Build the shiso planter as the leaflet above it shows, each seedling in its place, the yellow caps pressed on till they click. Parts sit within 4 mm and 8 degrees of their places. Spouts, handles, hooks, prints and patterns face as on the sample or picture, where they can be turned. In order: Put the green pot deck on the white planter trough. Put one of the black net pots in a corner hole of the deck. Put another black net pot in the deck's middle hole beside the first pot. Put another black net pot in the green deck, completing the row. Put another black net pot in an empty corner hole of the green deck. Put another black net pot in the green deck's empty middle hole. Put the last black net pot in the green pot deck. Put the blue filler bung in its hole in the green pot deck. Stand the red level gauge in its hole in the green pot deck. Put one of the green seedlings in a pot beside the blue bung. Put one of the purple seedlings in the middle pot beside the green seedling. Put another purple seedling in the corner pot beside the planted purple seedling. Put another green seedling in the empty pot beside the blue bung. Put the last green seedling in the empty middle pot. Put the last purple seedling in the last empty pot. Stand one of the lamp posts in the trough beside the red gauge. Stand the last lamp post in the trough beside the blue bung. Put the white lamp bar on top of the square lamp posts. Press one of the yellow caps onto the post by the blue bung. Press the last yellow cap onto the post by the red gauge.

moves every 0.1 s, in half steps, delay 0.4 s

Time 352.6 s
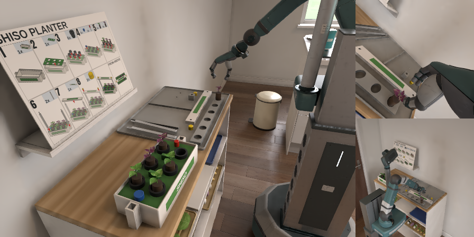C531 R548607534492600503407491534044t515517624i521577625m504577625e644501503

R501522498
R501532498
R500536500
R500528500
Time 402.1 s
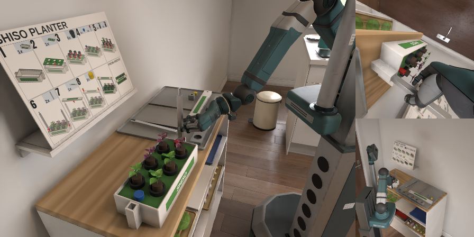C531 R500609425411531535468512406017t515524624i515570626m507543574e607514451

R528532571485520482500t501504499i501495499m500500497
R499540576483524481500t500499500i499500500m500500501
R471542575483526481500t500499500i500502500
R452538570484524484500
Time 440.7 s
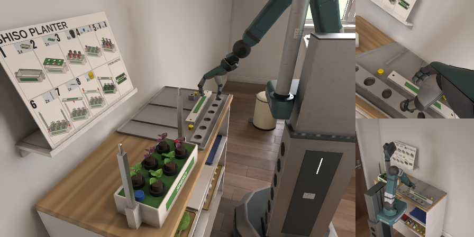C531 R531614497493599484407499536057t515511625i521583626m504583625e620496490

B515500504
hold
hold
hold
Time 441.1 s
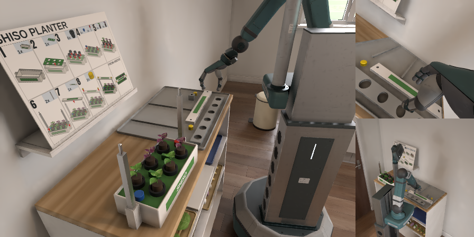C531 R534614516494598484406499534057t515511625i521583626m504583625e623496511

hold
hold
hold
hold
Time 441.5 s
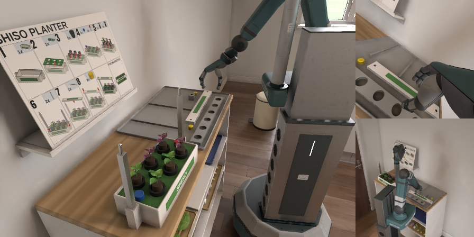C531 R534614518494599484406499533057t515511625i521583626m504583625e623496514

hold
R493506502
R483514505
R471528511500502500500
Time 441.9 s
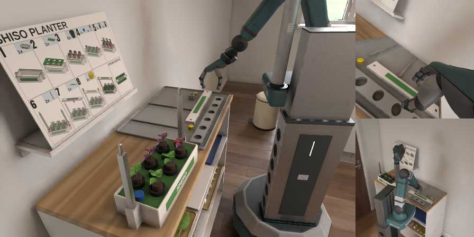C531 R534614518494599484406499533057t515511625i521583626m504583625e623496514

R461540514
R461548514
R468548512500502500500
R478544507
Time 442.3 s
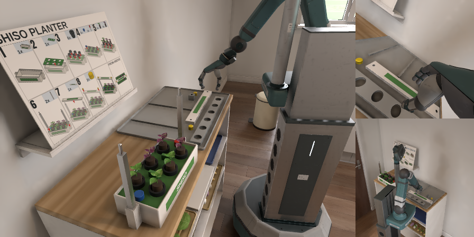C531 R533615519494599484406500533057t515511625i521583626m504583625e621497514

R488536504
R495524502
R499514502
hold
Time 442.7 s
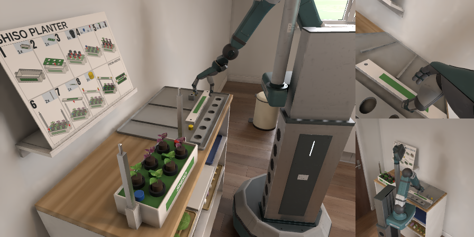C531 R525625521494599484406500535057t515511625i521583626m504583625e608502516

R502502501
hold
hold
R500500500
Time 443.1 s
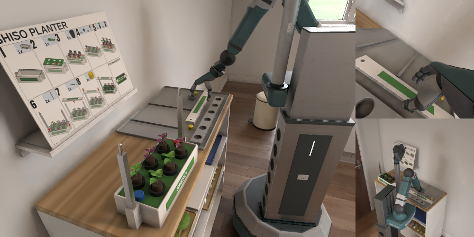C531 R523631522494599484406500535057t515511625i521583626m504583625e602506517

hold
R498502499
R496510499
R493518495500498500500
R493528495
R494532498t500504500i500495500m500495500
R498528499
